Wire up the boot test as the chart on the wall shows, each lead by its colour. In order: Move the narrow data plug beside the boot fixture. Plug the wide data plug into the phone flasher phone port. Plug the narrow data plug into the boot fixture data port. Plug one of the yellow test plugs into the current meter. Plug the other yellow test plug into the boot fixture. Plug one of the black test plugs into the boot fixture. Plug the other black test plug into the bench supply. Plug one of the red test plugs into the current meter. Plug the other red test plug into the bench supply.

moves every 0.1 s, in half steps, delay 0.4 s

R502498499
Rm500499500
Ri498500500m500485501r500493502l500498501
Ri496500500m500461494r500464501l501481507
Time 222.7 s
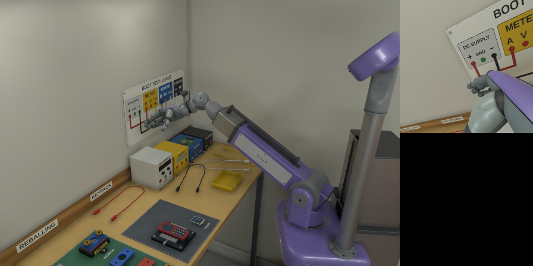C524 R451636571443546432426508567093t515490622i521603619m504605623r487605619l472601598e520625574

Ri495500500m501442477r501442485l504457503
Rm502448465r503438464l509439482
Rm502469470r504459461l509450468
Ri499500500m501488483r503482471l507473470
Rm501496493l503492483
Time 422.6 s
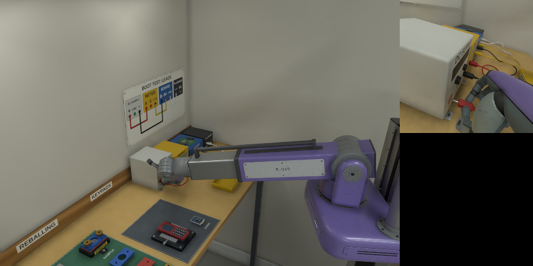C524 R461703561464591522551500586000t518537604i519559604m507532570r492529564l482531556e492654518

Rt502511493i503488492m500500501r500501499
R497498503500502500500t503519487i505481486m500500502r500501500l501500502
R495498504t505527477i507474476
R493500505t505529475i507474475r500500499
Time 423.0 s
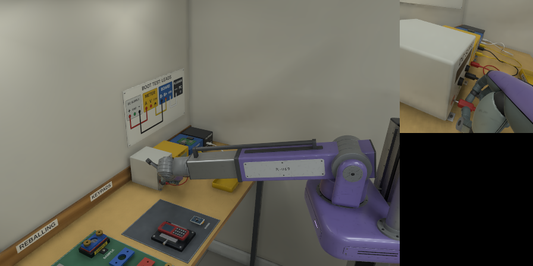C524 R461703561464591522551500586000t518537603i519559604m507532570r492529564l482531556e491654518

R492502507500502500500t505530474i507474475m500500499l501500500
R490504506
R489504504i507473474
R487502501
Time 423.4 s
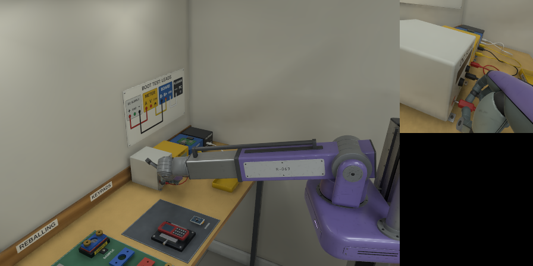C524 R461703562464590522552500585000t517537604i519557603m507532571r492529565l483531557e491654518

R484498502500502500500
R484496504
R484498508
R486502509499500498500
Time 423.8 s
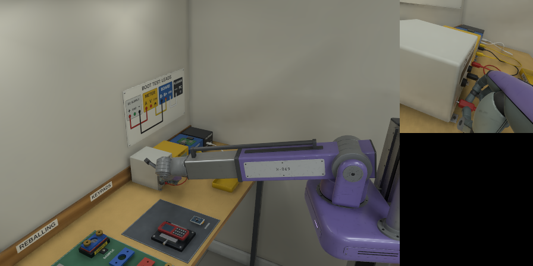C524 R459704562464590523553500585000t516538604i519558603m507532570r492529564l483531557e489655519

R485506510
R486508508
R484510504500500500500
R489506500
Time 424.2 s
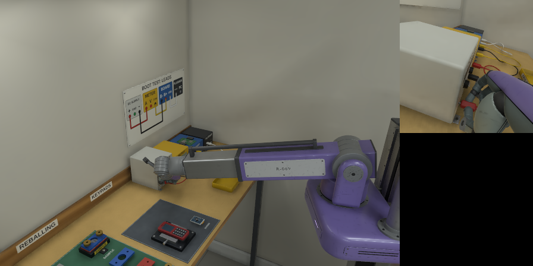C524 R458703563464590524554499584000t513539603i519559603m507532570r492529564l483531557e487654519

R489502500
R490502502
R491502504
hold
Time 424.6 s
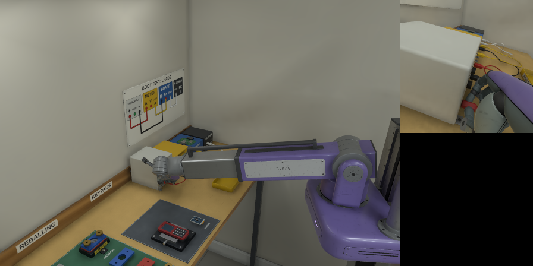C524 R457703563464590524555499584000t513540603i519560603m507532570r492529564l483531557e486655519

hold
R497502503499496498500
R503500501499494498500
R504500500499494498500
R504500500
R504500500
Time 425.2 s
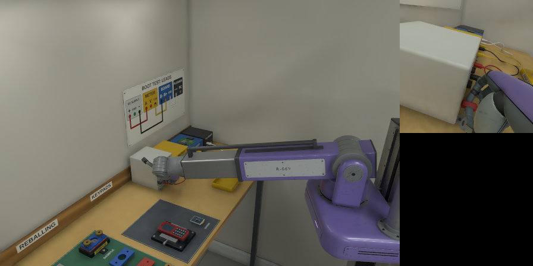C524 R457703563464590524555499584000t513540603i519560603m507532570r492529564l483531557e486655519

R504498500500498500500
hold
hold
Rt505522482i505477481
